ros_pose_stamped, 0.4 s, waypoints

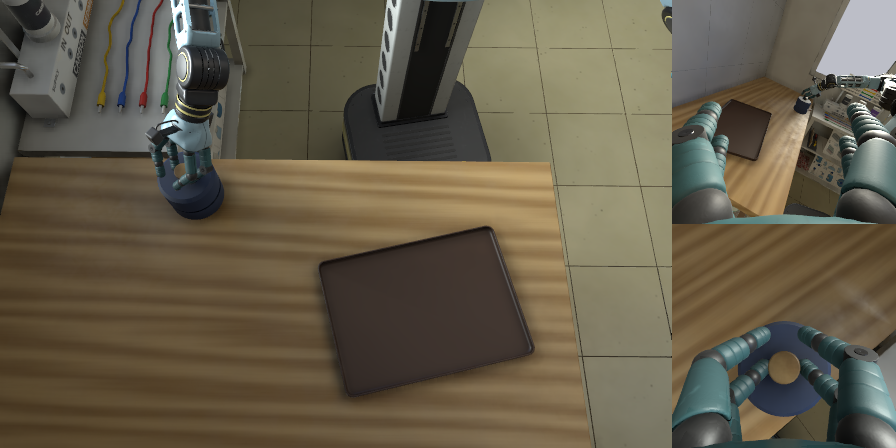R 333 -621 124, 39 -43 -82, -74 -67 0, 24, tips 19 -20 131, 19 20 131, -19 21 131, -19 -21 132. L 483 191 349, 10 -99 -7, -93 -12 34, 112, tips 19 66 131, 19 -66 131, -19 -66 131, -19 66 131. Base. Camera 810 -411 1030, -34 6 -94, 17 99 1
right_pose: {position: {x: 0.3326, y: -0.6206, z: 0.1242}, orientation: {x: 0.870, y: -0.388, z: 0.277, w: 0.124}}
right_gripper: {position: 0.0241}
right_thumb: {thumb_x: 0.0186, thumb_y: -0.0200, thumb_z: 0.1309}
right_index: {index_x: 0.0186, index_y: 0.0204, index_z: 0.1312}
right_middle: {middle_x: -0.0186, middle_y: 0.0208, middle_z: 0.1314}
right_ring: {ring_x: -0.0186, ring_y: -0.0208, ring_z: 0.1315}
left_pose: {position: {x: 0.4830, y: 0.1909, z: 0.3488}, orientation: {x: 0.621, y: -0.387, z: 0.419, w: 0.537}}
left_gripper: {position: 0.1117}
left_thumb: {thumb_x: 0.0186, thumb_y: 0.0661, thumb_z: 0.1310}
left_index: {index_x: 0.0186, index_y: -0.0661, index_z: 0.1310}
left_middle: {middle_x: -0.0186, middle_y: -0.0661, middle_z: 0.1310}
left_ring: {ring_x: -0.0186, ring_y: 0.0661, ring_z: 0.1310}
base: {forward: 0.0000, left: 0.0000, turn_left: 0.000}

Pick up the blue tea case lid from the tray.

right_pose: {position: {x: 0.3317, y: -0.6205, z: 0.1197}, orientation: {x: 0.870, y: -0.388, z: 0.277, w: 0.124}}
right_gripper: {position: 0.0246}
right_thumb: {thumb_x: 0.0186, thumb_y: -0.0202, thumb_z: 0.1309}
right_index: {index_x: 0.0186, index_y: 0.0202, index_z: 0.1312}
right_middle: {middle_x: -0.0186, middle_y: 0.0150, middle_z: 0.1300}
right_ring: {ring_x: -0.0186, ring_y: -0.0150, ring_z: 0.1302}
left_pose: {position: {x: 0.4829, y: 0.1909, z: 0.3488}, orientation: {x: 0.620, y: -0.387, z: 0.419, w: 0.538}}
base: {forward: -0.0001, left: 0.0000, turn_left: 0.000}
